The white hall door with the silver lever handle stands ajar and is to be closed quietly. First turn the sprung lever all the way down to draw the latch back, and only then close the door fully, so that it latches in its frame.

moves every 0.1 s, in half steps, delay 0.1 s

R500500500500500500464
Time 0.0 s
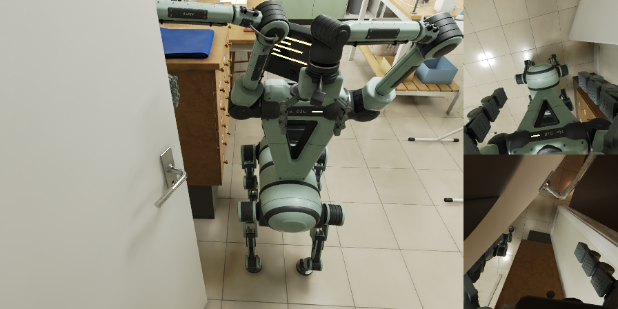C542 R447613423500600500400500506116e526571450 L548618398500600500400500506116e624574433

R495498510497508500500 L510498502
R486494523496522498500 L527496506
R478490541494536500500 L549492510
R472488556494548502500e493496507 L567490513e561500521
R477488571498558507500e507504493 L587486517e575504527
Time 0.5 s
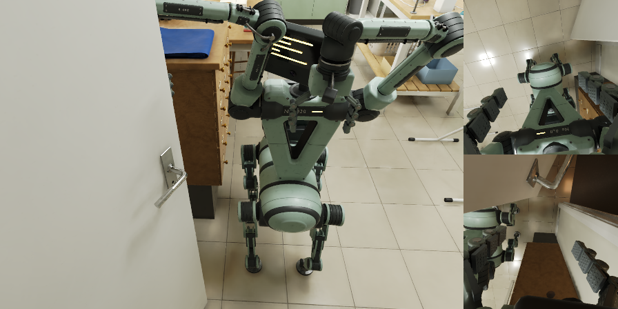C542 R444612429500600496404501526104e525570451 L556617400500600500400500506116e630575434

R488488586505566514500e528520465 L599484519e585512529
R500492569510552518500e536526460 L586488515e569512524
R509498537510526515500e533524468 L553494509e540510515
R509504516509510510500e530522473 L531496505e522506510
R509504510511506509500e526522475 L527496503
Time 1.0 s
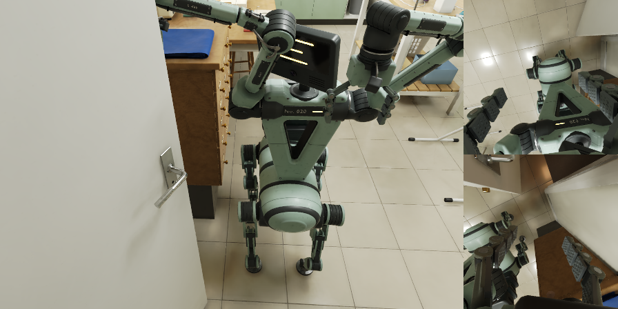C542 R442610446487599502424488564080e531574445 L576614404499600500400499506116e649577441

R515502511511506509500e526522475 L528496505
R513506515508508506500e511534453 L527496506
R509510519507510502500e479566395 L525496504
R509504510508506509500e456604357 L525496504
R526502499517502522500e489626376 L541494507
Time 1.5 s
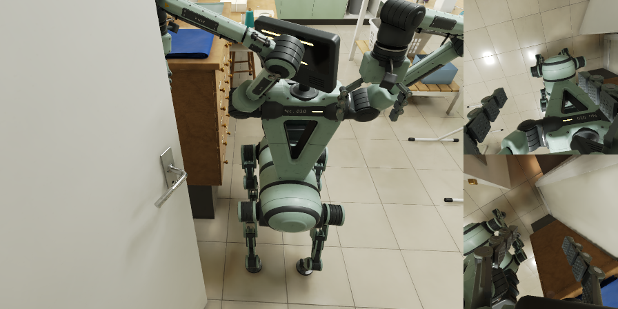C542 R445611450481598511430479568080e533585430 L584613405500600500400500506116e654579444

R547508496525498531500e531636408 L563490511
R557514492528496534500e535656419 L566490511
R554520482528492534500e516672427 L548492509
R551524471528488534500e503676446 L528496505
R555522462527484537500e506674471 L515498502
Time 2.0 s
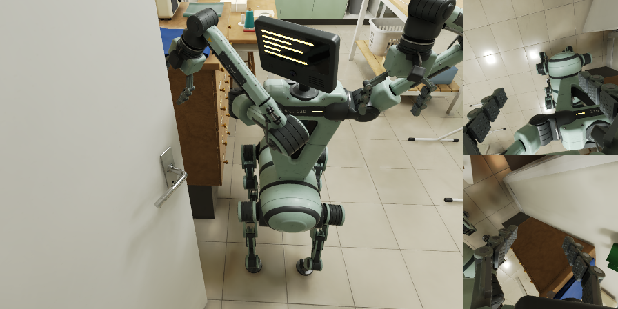C542 R458615447450582529440443556080e537625404 L598611407499600500400499506116e665583448

R557524452529482539500e503674492
R553526442528480537500e488670505
R552526435525478537500e472656517
R550526429523476538500e453642525
R547528421523474538500e461628537
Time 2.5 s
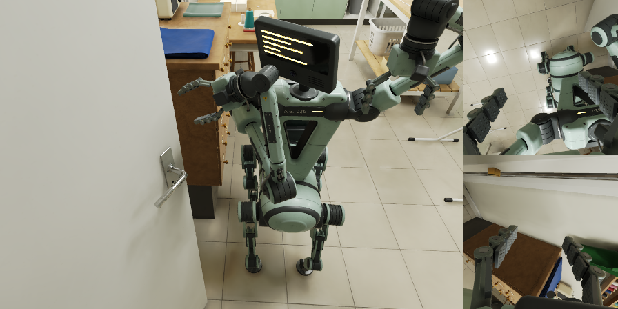C542 R475622430415543531463410524080e533681404 L599611408500600500400500506116e666584449

R544530413522474537500e480612550
R543528406522474537500
R536530399519474537500
R531532393516474534500e488574553
R522532389517474531500e487556546
